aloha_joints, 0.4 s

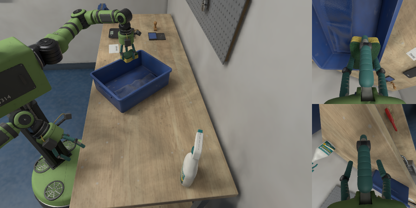R joints 83 28 -92 129 -131 75 -21, 432 25 977, 47 34 -81, -65 -48 -58, 80. L joints 84 120 -71 106 97 -102 -79, 201 573 1057, 0 0 -100, -92 -40 0, 57. Torso joints 742. Camera 919 -80 1690, -41 54 -74, 78 63 3
[1.460, 2.098, -1.235, 1.857, 1.698, -1.786, -1.375, 0.56, 1.455, 0.495, -1.601, 2.246, -2.279, 1.316, -0.375, 0.78, 0.742]

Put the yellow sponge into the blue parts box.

[1.440, 2.120, -1.229, 1.860, 1.709, -1.773, -1.402, 0.54, 1.455, 0.496, -1.602, 2.250, -2.283, 1.318, -0.372, 0.78, 0.742]
